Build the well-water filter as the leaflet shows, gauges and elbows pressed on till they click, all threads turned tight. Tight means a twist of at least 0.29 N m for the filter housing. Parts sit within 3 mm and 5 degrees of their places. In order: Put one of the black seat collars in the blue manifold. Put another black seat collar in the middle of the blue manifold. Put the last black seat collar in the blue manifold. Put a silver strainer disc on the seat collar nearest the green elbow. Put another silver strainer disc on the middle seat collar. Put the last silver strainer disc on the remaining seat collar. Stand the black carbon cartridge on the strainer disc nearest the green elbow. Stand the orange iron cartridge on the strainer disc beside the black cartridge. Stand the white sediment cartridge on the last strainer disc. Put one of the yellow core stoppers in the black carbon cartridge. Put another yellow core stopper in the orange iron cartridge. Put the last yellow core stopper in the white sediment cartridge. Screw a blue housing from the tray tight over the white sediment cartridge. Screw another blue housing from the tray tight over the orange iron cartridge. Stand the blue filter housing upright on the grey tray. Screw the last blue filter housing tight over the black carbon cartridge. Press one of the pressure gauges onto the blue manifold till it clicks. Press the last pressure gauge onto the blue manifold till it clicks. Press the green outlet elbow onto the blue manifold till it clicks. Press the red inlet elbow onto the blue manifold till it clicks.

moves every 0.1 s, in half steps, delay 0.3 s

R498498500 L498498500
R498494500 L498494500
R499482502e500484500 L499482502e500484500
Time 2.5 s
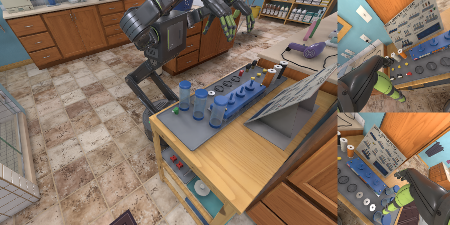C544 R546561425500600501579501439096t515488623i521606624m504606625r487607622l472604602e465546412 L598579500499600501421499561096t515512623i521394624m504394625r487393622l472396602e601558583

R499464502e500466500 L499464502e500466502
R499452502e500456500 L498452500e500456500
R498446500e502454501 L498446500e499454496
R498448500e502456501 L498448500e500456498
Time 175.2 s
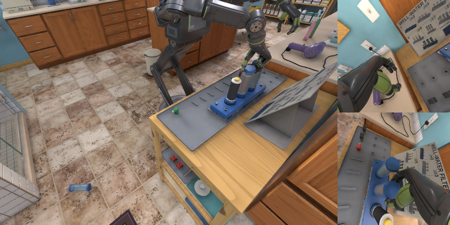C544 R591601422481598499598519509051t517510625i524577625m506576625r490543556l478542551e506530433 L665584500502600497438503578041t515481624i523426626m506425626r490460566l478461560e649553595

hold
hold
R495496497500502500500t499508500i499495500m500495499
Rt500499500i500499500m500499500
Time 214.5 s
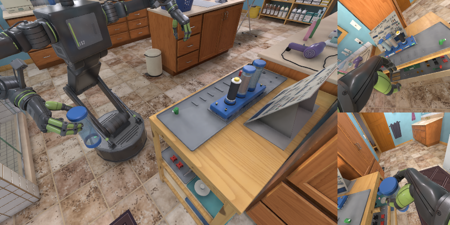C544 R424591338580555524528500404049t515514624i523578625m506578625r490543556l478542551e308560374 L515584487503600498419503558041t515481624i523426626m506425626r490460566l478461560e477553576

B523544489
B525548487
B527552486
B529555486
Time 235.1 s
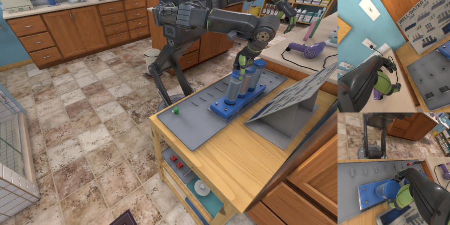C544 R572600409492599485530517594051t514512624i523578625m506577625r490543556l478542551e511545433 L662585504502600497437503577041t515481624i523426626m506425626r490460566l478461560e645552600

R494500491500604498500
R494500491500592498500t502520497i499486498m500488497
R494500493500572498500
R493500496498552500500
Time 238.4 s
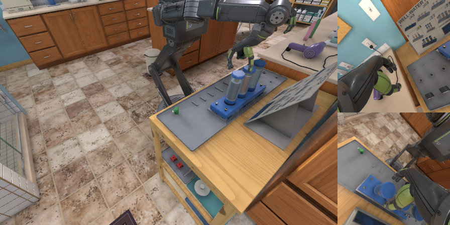C544 R571591409517598491415520548072t515503625i524591625m506591626r490540566l479539559e522538440 L662585504502600497437503577041t515481624i523426626m506425626r490460566l478461560e645553600

R498498492499388502500
R499498496500390502500
R501498496500390502500
R503498495500388502500
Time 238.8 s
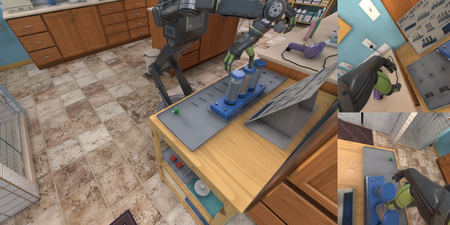C544 R571591407519598504405520477072t515503625i524591625m506591626r490540566l479539559e515532438 L662585504502600497437503577041t515481624i523426626m506425626r490460566l478461560e645552600

R503498497500388502500
R502500500500390502500e438502484
R502500501500390500500
R504500501500388500500
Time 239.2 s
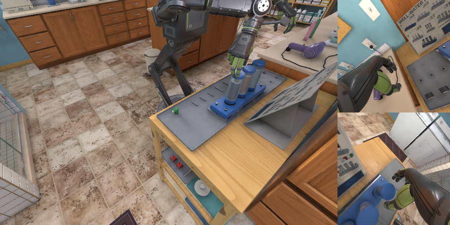C544 R572591407509598517455520413072t515503625i524591625m506591626r490540566l479539559e502530434 L662585504502600497437503577041t515481624i523426626m506425626r490460566l478461560e645553600

R503502503500390502500
R503508503500400500500e464526488
R503516503500410500500
R501526504500430500500
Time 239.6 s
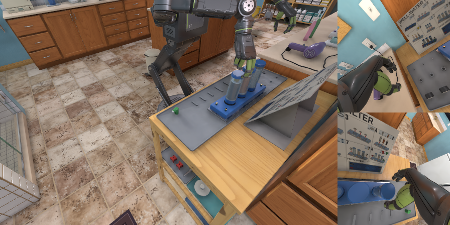C544 R572591407493598518536519409072t515503625i524591625m506591626r490540566l479539559e490534431 L662585504502600497437503577041t515481624i523426626m506425626r490460566l478461560e645552600

R499534502502450500500
R499528502502474500500
R496516501
R497506503
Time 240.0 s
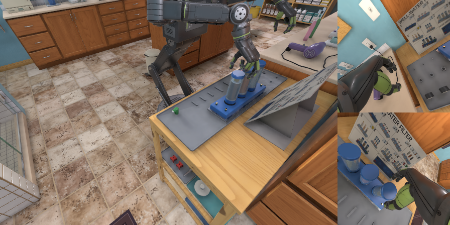C544 R573596407484598510582519446072t515503625i524591625m506591626r490540566l479539559e486540429 L662585504502600497437503577041t515481624i523426626m506425626r490460566l478461560e645552600

R497502503500500500500
R498498500
hold
R498498500t500505500i500494500m500494500
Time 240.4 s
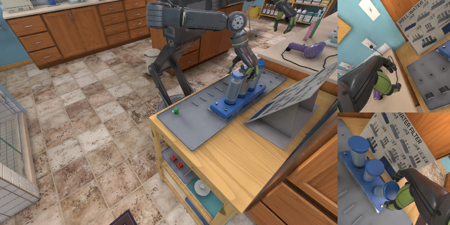C544 R573599408483598510586519453072t515503625i524591625m506591626r490540566l479539559e485542429 L662585504502600497437503577041t515481624i523426626m506425626r490460566l478461560e645552600

R498498500500502500500t500511500i500488500m500488500
Rt500511500i500488500m500488500
R498498500t500499500i500498500m500496500
Rt500503500m500502499
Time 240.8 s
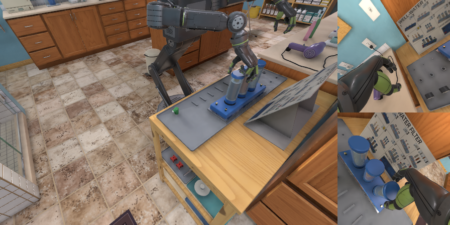C544 R573600407483598510586519452062t515508625i524584626m506584626r490540566l479539559e486542429 L662585504502600497437503577041t515481624i523426626m506425626r490460566l478461560e645552600

Rt500509500i499500500m500501499r500500497l500500498
R498498500500504498500t501516499i499496500m500496499l501500497
R498498500500516498500m500496499r500500497
R500498498500530500500t501518498i500493499m500493499r500500497l501501497
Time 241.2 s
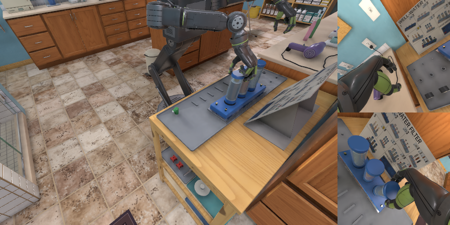C544 R573600407483598510586519452058t515508625i524581626m506581625r490540566l479539559e486542429 L662584504502600497437503577041t515481624i523426626m506425626r490460566l478461560e645552600

R499498496500550500500t501518498i500492499m500493499r500500497
R499498496500570498500r500500497l500500498
R497498497500588498500t502518498r500501497l500500498e533468510
R495496495498602500500t503518498i499494499m500495499l500500498
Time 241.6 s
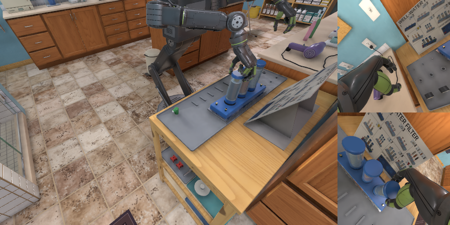C544 R572600408485598513576520439052t514511625i523578625m506577624r490540561l479540555e486540429 L661584504502600497437503577041t515481624i523426626m506425626r490460566l478461560e645552599

R493496496498608500500r500501498l500501498
R493496496498608499500t504518498
R493496498500608498500r499501498l500501499
R493496498500608498500
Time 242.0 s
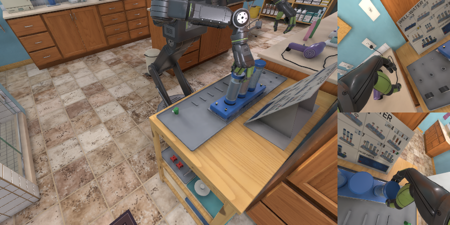C544 R572600408498598520510520402051t513511625i523577625m506577625r490541558l479540552e495535431 L662585504502600497437503577041t515481624i523426626m506425626r490460566l478461560e645552599

R493494498498608499500
R492494500498610499500t505518498r500502499l500501499
R494494501500610498500e558510519
R494494501500608498500
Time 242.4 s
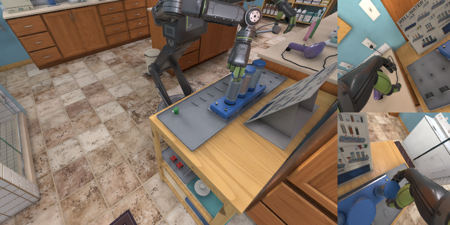C544 R571600408511598516444520419051t513511624i523577625m506577625r490542556l478541551e508535434 L662585504502600497437503577041t515481624i523426626m506425626r490460566l478461560e645552599

R494494501500608498500
R495494503500610498500
R495494503499610496500
R497494503499608496500
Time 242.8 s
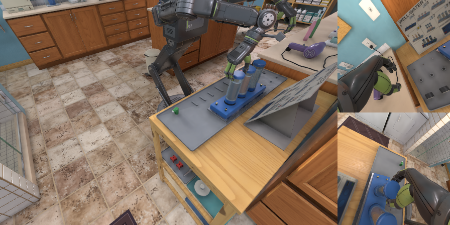C544 R571600408519598501402519496051t513511624i523578625m506578625r490543555l478542550e518539437 L662585504502600497437503577041t515481624i523426626m506425626r490460566l478461560e645552599

R497494505500608498500
R499496504500610498500
R499496502499610496500
R499496502499608496500
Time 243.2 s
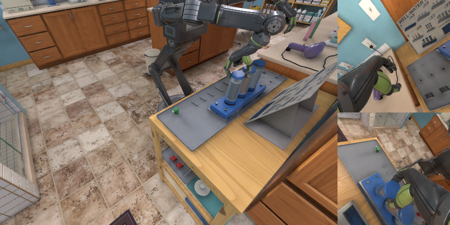C544 R572600409513598487430519569051t514512624i523579625m506578625r490543555l478542550e523544438 L662585504502600497437503577041t515481624i523426626m506425626r490460566l478461560e645552600

R500496502499608496500
R500496500499608496500e434488475
R500496500499608496500
R500498500499608496500
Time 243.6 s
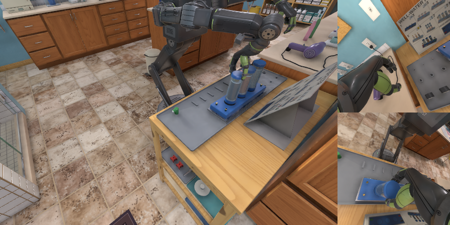C544 R572601409501598481492519598051t515512624i523578625m506578625r490543555l478542550e515546434 L662585504502600497437503577041t515481624i523426626m506425626r490460566l478461560e645552600

R500498498500610498500
R499498496500606498500e439468496
R499498496500594498500
R500496498500580498500
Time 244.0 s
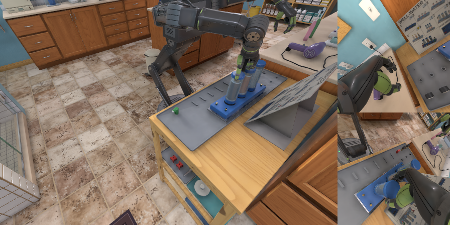C544 R573600408487598486566519573051t515512624i523579625m506578625r490543555l478542550e499541430 L662585504502600497437503577041t515481624i523426626m506425626r490460566l478461560e645552600

R500496498500562498500
R500496498500544498500
R500496500498524499500
hold
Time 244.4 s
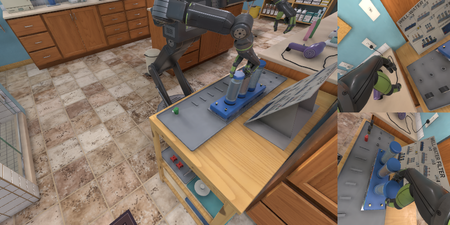C544 R573600408481598498597519512051t516512625i523579625m506578625r490543555l478542550e491534431 L662584504502600497437503577041t515481624i523426626m506425626r490460566l478461560e645552600

hold
R500496502500500500500t501513499i499494500m500495499
R500496502500502500500t500504500i500498500m500498500
Rt500499500i500501500m500501500
